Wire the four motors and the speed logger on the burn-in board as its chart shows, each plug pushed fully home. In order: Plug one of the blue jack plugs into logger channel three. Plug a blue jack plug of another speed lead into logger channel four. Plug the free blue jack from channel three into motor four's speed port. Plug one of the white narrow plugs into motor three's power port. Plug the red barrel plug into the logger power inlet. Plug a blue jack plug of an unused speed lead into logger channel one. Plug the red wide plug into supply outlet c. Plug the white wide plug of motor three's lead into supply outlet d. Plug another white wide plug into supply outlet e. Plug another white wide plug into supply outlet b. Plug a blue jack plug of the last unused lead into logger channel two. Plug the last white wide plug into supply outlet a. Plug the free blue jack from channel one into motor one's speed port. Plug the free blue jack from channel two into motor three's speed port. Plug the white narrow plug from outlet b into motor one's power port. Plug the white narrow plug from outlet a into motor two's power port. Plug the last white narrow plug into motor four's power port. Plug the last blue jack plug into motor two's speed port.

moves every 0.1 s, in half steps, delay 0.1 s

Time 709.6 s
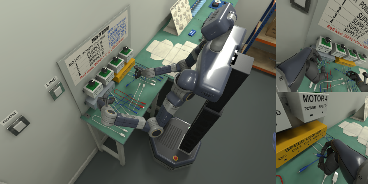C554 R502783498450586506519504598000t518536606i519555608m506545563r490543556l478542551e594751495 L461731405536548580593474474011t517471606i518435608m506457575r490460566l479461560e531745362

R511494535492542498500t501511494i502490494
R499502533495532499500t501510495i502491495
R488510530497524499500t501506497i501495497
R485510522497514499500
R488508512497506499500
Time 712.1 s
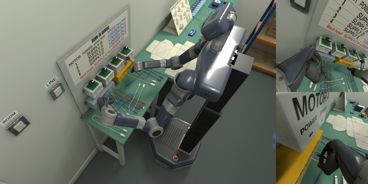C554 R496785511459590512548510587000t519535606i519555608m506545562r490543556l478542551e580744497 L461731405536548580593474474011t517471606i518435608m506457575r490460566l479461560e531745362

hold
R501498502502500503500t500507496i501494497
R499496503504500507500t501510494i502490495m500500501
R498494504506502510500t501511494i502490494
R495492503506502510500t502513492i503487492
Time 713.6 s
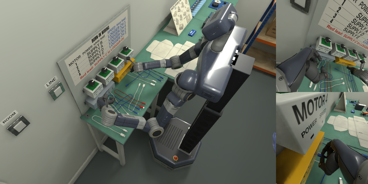C554 R494784513453587516548509587000t516537605i518556609m506545562r490543556l478542551e579743497 L461731405536548580593474474011t517471606i518435608m506457575r490460566l479461560e531744362

R486490504
R484492505502498503500
R487492505502498503500
R490492503
hold
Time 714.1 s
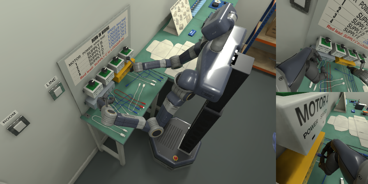C554 R493784513452586517548510587000t516537606i518556609m506545562r490543556l478542551e579743497 L461731405536548580593474474011t517471606i518435608m506457575r490460566l479461560e531744362

hold
hold
R497496502t503517489i504482487
R501500502500500500500t501506497i501493496
R503500501t500499500i500501500
R503498501t500498500i500502500
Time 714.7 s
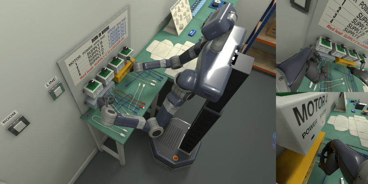C554 R493784513452586517549510587000t516536606i518556609m506545562r490543556l478542551e579744497 L461731405536548580593474474011t517471606i518435608m506457575r490460566l479461560e531744362

R503492501t500496500i500503500
R506484499t500496501i499504500
R513474495t501496500i499505499m500499505r500498504l500499501
R522466490t501499500m500498507r500499504l501498505
R534466483t501500500i500501499m500499508r500498507l500499504
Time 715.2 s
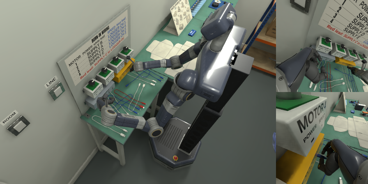C554 R494781512452586517548510587006t516532606i518561609m506545564r490542557l478541551e580744497 L461731405536548580593474474011t517471606i518435608m506457575r490460566l479461560e531745362

R542470480500498500500m500500506l500499503
R544476481497482499500m500500504r499500503l500500502
R545484485495464499500t501500500r500500502
R546490492491448496500m500500502r500500502l501500502
R547492498487436494500e590528499
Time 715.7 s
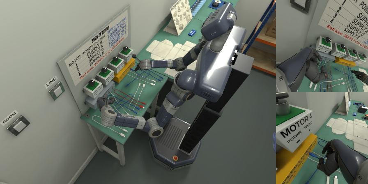C554 R504774507451587508536511593006t517532606i518563608m507543573r490541564l478540557e591750498 L461731405536548580593474474011t517471606i518435608m506457575r490460566l479461560e531745362

R542498501489430493500r500500501l500500502
R536502502491428493500r500500501
R534504503493428492500
R534506506496428493500l501499501
R533510504498428497500
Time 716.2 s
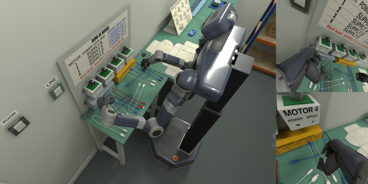C554 R515773505465589470473521594006t518532606i518563608m507543574r490540566l478540559e613756493 L461731405536548580593474474011t517471606i518435608m506457575r490460566l479461560e531744362

R534514503500428496500
R537514504501428497500
R538516501499428498500
R539518500499426498500e503496526
R539520500500426500500e501494534
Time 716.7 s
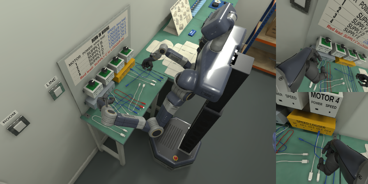C554 R526777505494589454421524556006t518532606i518563608m507543574r490540566l479539560e618756490 L461731405536548580593474474011t517471606i518435608m506457575r490460566l479461560e531744362

R541522499499428503500e500494532
R545524497498428504500
R546526496497428502500
R548528495497428502500
R551534496495428503500
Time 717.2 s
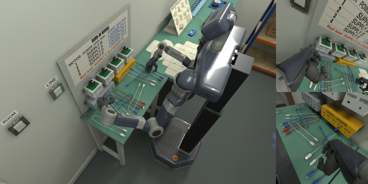C554 R538784505524588460403522491006t518532606i518563608m507543574r490540566l479539560e618755499 L461731405536548580593474474011t517471606i518435608m506457575r490460566l479461560e531745362

R553538495493430504500
R551538496492438502500
R545538494492448502500
R536534495494458501500
R526528496496466500500
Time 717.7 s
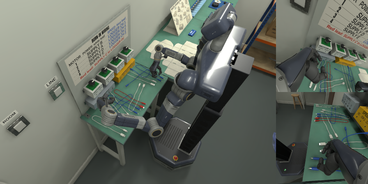C554 R553795504543587476428517432006t518532606i518563608m507543574r490540566l479539560e617753505 L461731405536548580593474474011t517471606i518435608m506457575r490460566l479461560e531745362

R514520496497476499500
R506514499500484500500
hold
hold
hold
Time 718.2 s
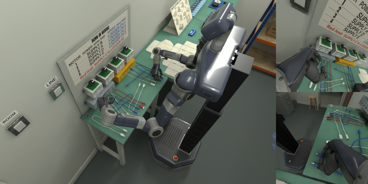C554 R555799504546587482441516421006t518532606i518563608m507543574r490540566l479539560e615752507 L461731405536548580593474474011t517471606i518435608m506457575r490460566l479461560e531745362

hold
hold
R501500497
hold
hold
hold
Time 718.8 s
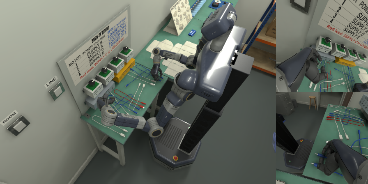C554 R555799503546587482440516421006t518532606i518563608m507543574r490540566l479539560e615752507 L461731405536548580593474474011t517471606i518435608m506457575r490460566l479461560e531745362

R501504497
R500508493
R500508493500498500500
R501506495
R501510497
R502516499
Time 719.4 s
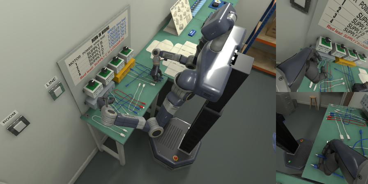C554 R555801502547587483441516421006t518532606i518563608m507543574r490540566l479539560e615752506 L461731405536548580593474474011t517471606i518435608m506457575r490460566l479461560e531745362

R502516499e500496507
R502512499
R503510501
hold
Rm500501501
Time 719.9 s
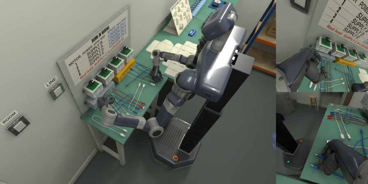C554 R555803502545587482441515421006t518532606i518563608m506543573r490540566l479539560e615752507 L461731405536548580593474474011t517471606i518435608m506457575r490460566l479461560e531744362

hold
R504510500t500504500i501496500
Rt500505500i501495500
hold
Ri500495500
Ri500495500
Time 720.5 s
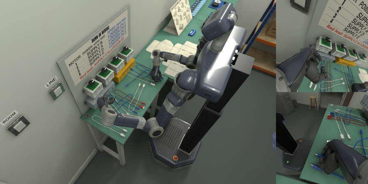C554 R554804502545588482441514421000t518536606i519558608m506543573r490540566l479539560e615752507 L461731405536548580593474474011t517471606i518435608m506457575r490460566l479461560e531744362

Rt500499499i500498499
Rt501505496i502494495m500501498r500500497l500501498
Rt501511494i502490493m500500497l500500497
R504508500t502512493i502490493m500500497r500500497l501500497
R505502501501500497500t501514493i502488494m501500497r500500497l501500497
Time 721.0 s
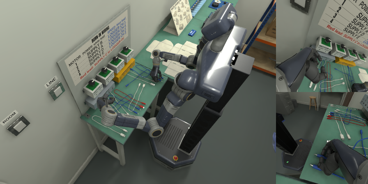C554 R554804501545588482441514421000t518535606i519556607m506543571r490540564l479539558e615752507 L461731405536548580593474474011t517471606i518435608m506457575r490460566l479461560e531744362

R504494502499500498500m501500497r500500497
R503488501m500500497r500500497l500500498
R503482501i500491496m500500497r500500497l500500498
R504476500t502509495m500500497l500500498
R503474501t502510495i501491495m500500497r500501497l500501498
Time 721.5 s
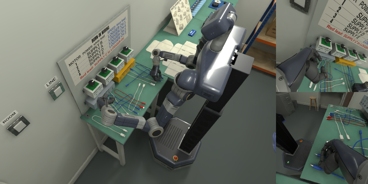C554 R554801502545587482441514421000t518540604i521550605m506543567r491540560l479539554e615752507 L461731405536548580593474474011t517471606i518435608m506457575r490460566l479461560e531745362

R500472500502510499500t502511494i501491494m500501498
R499478503502512499500t502512494i501490494l500501499
R501492502500506500500i502490494m500501499r499501499l500501499
R503498501t502510495i502491495m500501498r499501498l500501499
Rt501505497i501495497m500501497r500501497l500501498
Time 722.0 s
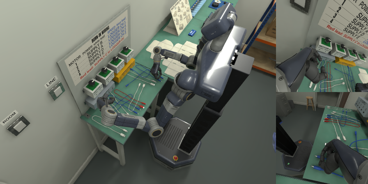C554 R554796502545587480437515424000t517541606i520550607m507544563r490541557l478541551e616752506 L461731405536548580593474474011t517471606i518435608m506457575r490460566l479461560e531744362

Rt501500500i500499500r500501498
R507496496t501499499i500501500m500501500r500501500l500500499
R515492489t500496500i499506501m500499505r500499502l501499503
R507490484504498502500t500492501i499511501m500500508r500498506l501498508
R483492482507494505500t500492501i498511500m500500509r500498509l501498509
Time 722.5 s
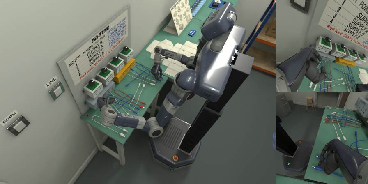C554 R556795500544587480437515424000t517537606i519554608m507544564r490541556l479541551e618753504 L461731405536548580593474474011t517471606i518435608m506457575r490460566l479461560e531745362

R475496494503492505500i499507500m500500506l500499506
R492504514495490503500t500498500m500499505r500500504l500500502
R509514523491492501500r500500502l500500501
R517522518490496499500t500501500i499499500m500499502r500500502
R517522509493498500500
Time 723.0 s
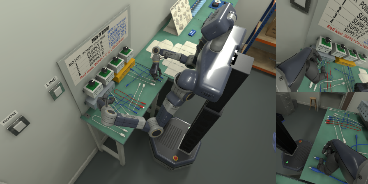C554 R553796502544588482442512419008t517531606i518563608m507544573r490540565l479539559e615751508 L461731405536548580593474474011t517471606i518435608m506457575r490460566l479461560e531744362

R509516504i500499500
R505510501
R503506501
R502502499
hold
